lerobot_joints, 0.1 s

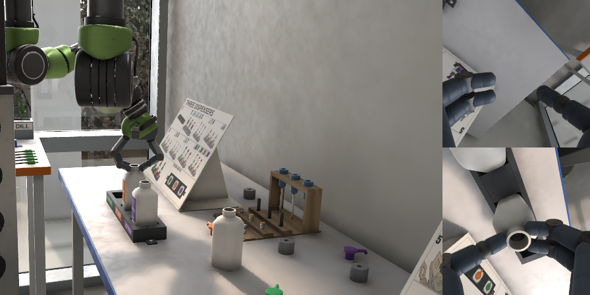R joints -58 -15 106 -35 -92 -89, 274 -7 128, -7 6 -100, -82 56 9, 17, tips 0 -17 128, 12 17 130, -12 18 131. L joints 18 -7 118 -42 -107 -102, 367 385 242, 0 0 -100, -34 94 0, 45, tips 0 32 130, 12 -31 131, -12 -31 131. Torso joints 817. Base. Camera -393 -1109 464, 64 74 -20, 76 -65 5
{"right_j1.pos": -57.8, "right_j2.pos": -15.0, "right_j3.pos": 106.4, "right_j4.pos": -34.6, "right_j5.pos": -91.8, "right_j6.pos": -88.7, "right_grip.pos": 14, "right_thumb_x.pos": 0.0, "right_thumb_y.pos": -16.9, "right_thumb_z.pos": 128.1, "right_index_x.pos": 11.5, "right_index_y.pos": 17.4, "right_index_z.pos": 130.3, "right_middle_x.pos": -11.5, "right_middle_y.pos": 17.9, "right_middle_z.pos": 130.5, "left_j1.pos": 17.6, "left_j2.pos": -7.0, "left_j3.pos": 117.5, "left_j4.pos": -42.1, "left_j5.pos": -107.1, "left_j6.pos": -101.9, "left_grip.pos": 36, "left_thumb_x.pos": 0.0, "left_thumb_y.pos": 31.7, "left_thumb_z.pos": 129.5, "left_index_x.pos": 11.5, "left_index_y.pos": -30.8, "left_index_z.pos": 130.8, "left_middle_x.pos": -11.5, "left_middle_y.pos": -30.8, "left_middle_z.pos": 130.8, "t1.pos": 816.6, "forward.pos": 0.0, "left.pos": 0.0, "turn_left.pos": 0.0}

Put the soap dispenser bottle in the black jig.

{"right_j1.pos": -57.8, "right_j2.pos": -14.8, "right_j3.pos": 104.4, "right_j4.pos": -34.6, "right_j5.pos": -90.2, "right_j6.pos": -87.6, "right_grip.pos": 2, "right_thumb_x.pos": 0.0, "right_thumb_y.pos": -8.9, "right_thumb_z.pos": 125.1, "right_index_x.pos": 11.5, "right_index_y.pos": 9.4, "right_index_z.pos": 126.3, "right_middle_x.pos": -11.5, "right_middle_y.pos": 8.9, "right_middle_z.pos": 125.5, "left_j1.pos": 17.6, "left_j2.pos": -7.0, "left_j3.pos": 117.5, "left_j4.pos": -42.1, "left_j5.pos": -107.2, "left_j6.pos": -101.9, "left_grip.pos": 36, "left_thumb_x.pos": 0.0, "left_thumb_y.pos": 31.9, "left_thumb_z.pos": 129.1, "left_index_x.pos": 11.5, "left_index_y.pos": -30.8, "left_index_z.pos": 130.1, "left_middle_x.pos": -11.5, "left_middle_y.pos": -30.8, "left_middle_z.pos": 130.1, "t1.pos": 816.7, "forward.pos": 0.1, "left.pos": 0.0, "turn_left.pos": 0.0}
